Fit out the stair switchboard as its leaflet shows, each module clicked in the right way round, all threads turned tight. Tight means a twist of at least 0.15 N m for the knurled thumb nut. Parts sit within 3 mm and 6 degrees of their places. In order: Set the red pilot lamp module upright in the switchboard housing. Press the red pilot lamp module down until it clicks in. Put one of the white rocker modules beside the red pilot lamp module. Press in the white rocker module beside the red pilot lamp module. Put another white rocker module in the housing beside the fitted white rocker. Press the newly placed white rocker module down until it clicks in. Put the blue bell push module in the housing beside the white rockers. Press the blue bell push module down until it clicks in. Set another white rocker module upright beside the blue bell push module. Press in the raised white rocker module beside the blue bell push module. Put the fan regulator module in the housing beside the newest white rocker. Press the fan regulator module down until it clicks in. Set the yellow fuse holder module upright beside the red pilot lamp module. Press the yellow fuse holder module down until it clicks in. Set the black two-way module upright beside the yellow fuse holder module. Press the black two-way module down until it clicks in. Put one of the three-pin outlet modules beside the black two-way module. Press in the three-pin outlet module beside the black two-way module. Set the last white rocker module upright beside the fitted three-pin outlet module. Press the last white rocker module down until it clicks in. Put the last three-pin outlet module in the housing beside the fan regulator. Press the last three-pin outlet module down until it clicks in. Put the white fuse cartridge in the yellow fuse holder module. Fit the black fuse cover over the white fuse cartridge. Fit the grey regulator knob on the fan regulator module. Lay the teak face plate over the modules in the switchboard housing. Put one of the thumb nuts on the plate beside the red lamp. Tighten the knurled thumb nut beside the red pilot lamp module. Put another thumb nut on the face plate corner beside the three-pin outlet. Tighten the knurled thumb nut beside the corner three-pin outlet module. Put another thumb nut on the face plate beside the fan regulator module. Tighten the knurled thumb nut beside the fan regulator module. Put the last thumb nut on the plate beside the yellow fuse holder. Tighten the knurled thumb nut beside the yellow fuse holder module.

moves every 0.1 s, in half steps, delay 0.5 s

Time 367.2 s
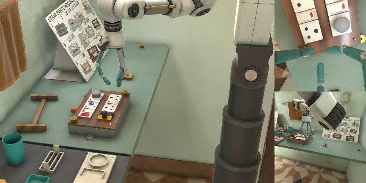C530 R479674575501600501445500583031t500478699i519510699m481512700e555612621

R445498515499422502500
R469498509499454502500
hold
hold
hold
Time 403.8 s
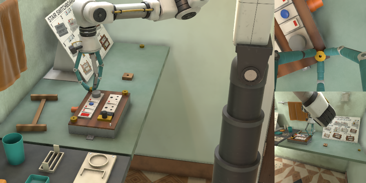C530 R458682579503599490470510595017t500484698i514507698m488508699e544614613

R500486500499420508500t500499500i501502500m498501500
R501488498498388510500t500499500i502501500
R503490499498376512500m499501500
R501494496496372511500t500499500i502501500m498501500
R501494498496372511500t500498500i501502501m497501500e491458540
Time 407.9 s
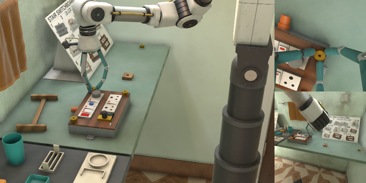C530 R458681579503600490530508595021t500482699i515508699m485508699e545620607

R503498497496380511500i501501501
R503500497496380511500
R501504496498378512500
R501504496498378512500
R502506494496400509500t500505500i495497500m503498501
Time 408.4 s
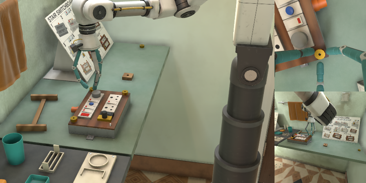C530 R457680579503600491443509582028t500480699i518510699m482510699e543612614

R501506496498440506500
R501506496t500505500i495497500m504498500
Rt500502499i497498499m503498499
Rt500507498i492495497m509495497
Rt500511496i487492494m514492494
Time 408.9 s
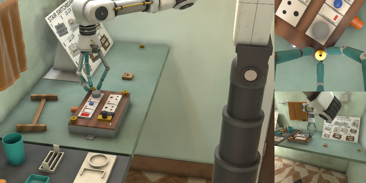C530 R458681579503600491401504515029t500479700i519511700m482510699e541606619

Rt500512496i485491494m515492494
Rm515492494
R501496498501506498500t500512496i485491494m515492494
R501496498501546496500m516492494
R501496498503590493500i484490494m516491494e505516491
R501496496504622489500t500513496
R501496496505634487500i482492493m515489494
R501496496503638486500i481492493
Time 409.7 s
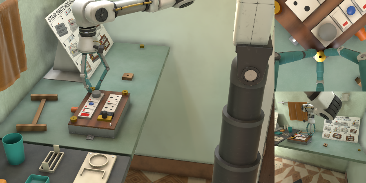C530 R458682579503599490401502489017t500485699i513508699m486508699e541605620

R501496498504638489500t500514495i480491492m517488493
R503496497504638489500e511532470
R503496499505638487500t500515495m518487492
R503496499503640486500i480490492
R503496499503632486500t500511496i484492494m514490494
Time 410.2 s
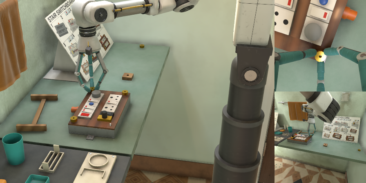C530 R458682579503600491408506540017t500485699i514506699m487509699e542609617

R503494499504594491500t500504499i495497499m505497499
R503492499503542497500t500499500i500501500m499500500
R502490501501470503500t500499500i501501500m499501500e497486520
R500488500499414508500t500499500i501502500m498501500e492468538
R500488500498380512500t500498500i501501500m498501500e489458545
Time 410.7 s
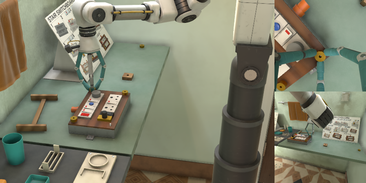C530 R458682579503599490498510599017t500485699i513507699m487508699e544617610

R501490498496366511500t500497500i502501500m498501500e491458541
R503492497496364511500i503502500m498501500e491458540
R503496497498362512500t500498500m498501500
R501498496502362511500
R502502494506362511500t500499500
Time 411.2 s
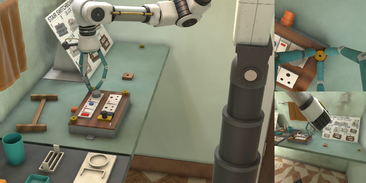C530 R458681579503600491517509598021t500483699i515508699m485509699e544618609

R503504493509362510500m499500500
R503504493510370508500t500502500i498499500m502498500
R502506494509408505500t500504500i496498500m504497500
R502510494t500504500
Rt500504500i496498500m504498500
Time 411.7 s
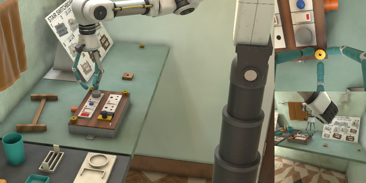C530 R458680579503600492425507566028t500480699i518510699m482511700e542609617

Rt500503499i496498498m505497498
Rt500509497i488493496m512493495
Rt500515494i481489492m519489491
Rt500515495i480489492m520488492
hold
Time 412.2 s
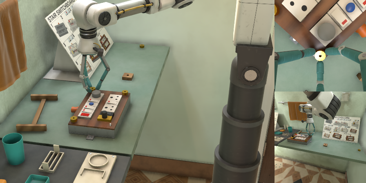C530 R458682579500600500400500492022t500483699i515509699m485508700e540605619

R501498496500512500500t500515495i480489492m520487492
R501498496500532500500m521487491
R501498496500550500500i479489491
R501498496500562500500e503512493
R501498498500566500500
R501498498502566501500
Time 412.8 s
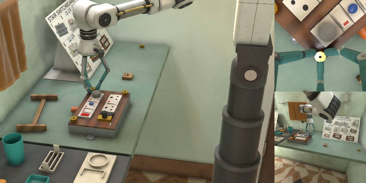C530 R458683579500600500400500491017t500485698i513507699m487508699e540605619

R501498496502566501500
R501498496500566500500
R501498496500554500500m519485491
R501498496500532500500i478491491
Ri477493492m518482491
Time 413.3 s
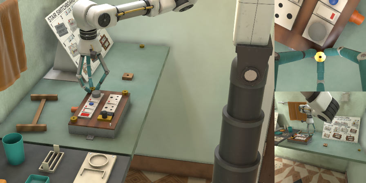C530 R458683579501600499404501530017t500485698i513507699m488508699e540608617

R503498499
Ri478495492m517481491
hold
Ri477496492m517480491
hold
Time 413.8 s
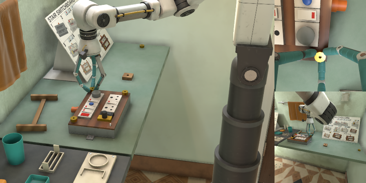C530 R458683578500600500422501563017t500485698i513505698m489510699e542611615

Ri477497492m516479491
R504498500
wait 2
Rt500508498i488498497m509489496
R504496500500494500500t500499500i499500500m500500501
R504496500500458500500i501500500m499500500
R503498499500416500500t500498500i501501500m498500500
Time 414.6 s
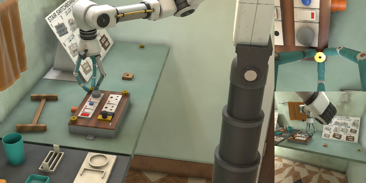C530 R457683578500600500422501563017t500485698i513506698m488509699e542611615

R501498498500386500500t500498500i501501499m498500499
R501496498500380500500t500497500m498501500
R501498498500414500500t500499500i501500499
R501498498500454500500t500501501i498501501m501497500
Rt500502501i497500501m503496500
Rt500503501
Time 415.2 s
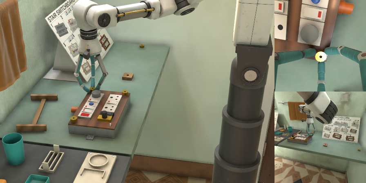C530 R458683579500600500411500545021t500484698i516507699m486510700e542610616

Rt500505500i499500500m500499500
Rt500504499i494497498m506497498
Rt500512495i483490493m517490493
Rt500519492i473484488m527484488
Rt500521491i471484486m529483486
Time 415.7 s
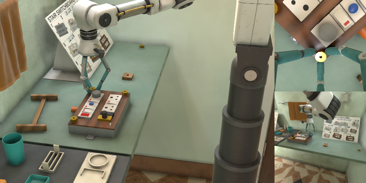C530 R458683579500600500400500491022t500483699i515509699m485509699e540605619

R501496496500502500500
R501496496500508500500i471485487e499494504
R501496496500516500500
R501496496500520500500
R501496496500522500500
R501496496500524500500
R501496496500524500500i470487486m526480486
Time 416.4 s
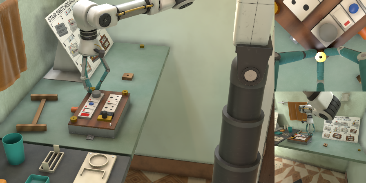C530 R458683579501600500400501491016t500486698i514507699m488508699e540606619

R501496496500524500500
R501496496500524500500i468489487
R501496496500524500500
R501496496502524501500m525479487
R501496496502524501500
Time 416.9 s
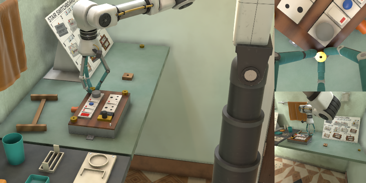C530 R458683579501600500400501504016t500486698i514506699m489509699e540606619

R501496496500524500500i468490487m524478487
R501496496500524500500
R501496496500524500500i467491486m524477486
R501496496500524500500
R501496498500524500500
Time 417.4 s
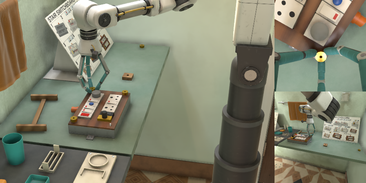C530 R458683579501600500402501522016t500486698i515506699m489509699e541607618

R501496498500524500500t500519493m523476486
R501496498502524501500i467492486m523475486
R503496499503524499500i468494487
R503496499500524500500
R502496501500518500500
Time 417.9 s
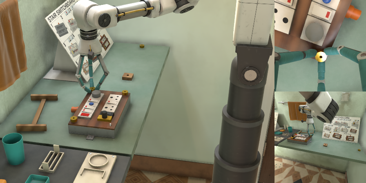C530 R458683579501600500408501538016t500486698i514506699m489509699e541609617

Ri467495487m528481486
Rm529481485
Rt500514495i469492487m519502494
Rt500515494i471491487
hold
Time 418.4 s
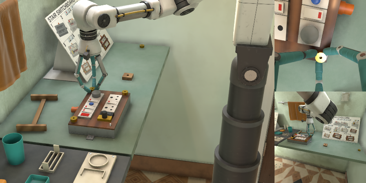C530 R458683578501600500416501554016t500487698i514505698m485505699e541611615

Rt500507498i486495495m510500497
Rt500499500i501500500m500499500
R499492515t500498500m499500500
R501486513t500499500i501501500m499502500
R502472507t500500499i499502499m499503500
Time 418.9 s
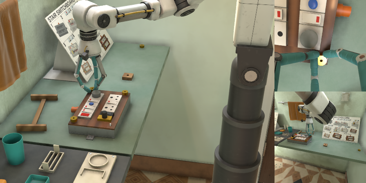C530 R458683577501600499418501557008t500492696i509508698m493490693e542611615

R501456503t500501499i498502499m499503500
R506446485t500495502i500499500m502515505
R516450459t500493503i503500501m502515506
R523462440e491500495
R526478431m503501501
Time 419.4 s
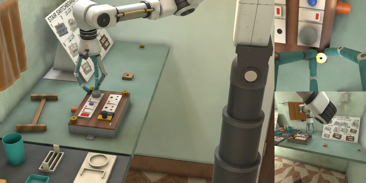C530 R458682578501600499418501557017t500487697i514508699m490488694e542611615

R522488442m505498500
R515496465m505497500
Rm501499500
Rt500508498i491494497m508495496
R501498496t500502500i499499500m502499500
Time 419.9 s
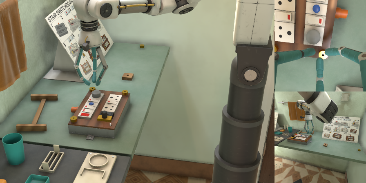C530 R459674576500600500418501557017t500482699i515509699m491504699e541609616

Rt500504501i497498501
Rt500502501i499500502
Rt500505500i497498500
Rt500506500i495497500
R499498497t500505500i495497500
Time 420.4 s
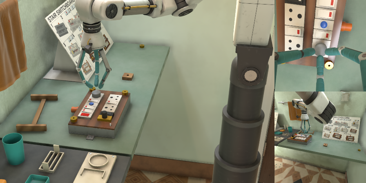C530 R463672567501600500418501557011t500483699i513508699m497502699e540611614

Rt500505500
Rt500506500i495497500
Rt500504499i495497498m505497498
Rt500505498i492496497m507495497
Rt500506498i492496497
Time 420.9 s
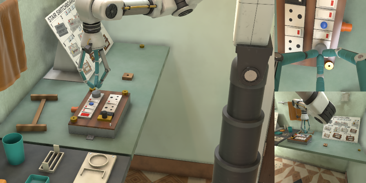C530 R463672567501600500418501557004t500489699i510505699m498501700e540611614

Rt500506498i492496497
R501508496
R503520497
R503528497
R503526499
R501524498t500505498i493496497m506496497
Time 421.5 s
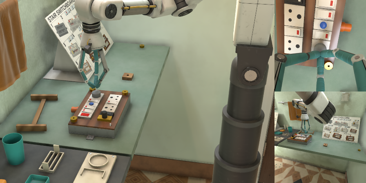C530 R462672567501600500418501557000t500494700i506503700m497503700e540611614

R501522498
R503520497t500508497i490495496m510494496
Rt500516494i480490491m519489491
Rt500521491i474486487m526485487
hold
